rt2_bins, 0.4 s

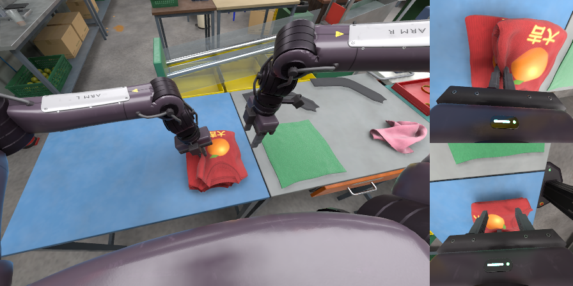R 408 -201 177, 0 10 -99, -100 1 0, 60. L 432 -37 83, 0 -24 -97, -1 -97 24, 7. Base. Camera 125 -17 608, 54 -12 -83, -22 -98 0

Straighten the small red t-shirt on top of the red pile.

0 128 128 128 128 128 128 117 128 132 135 91 128 128 239 128 128 128
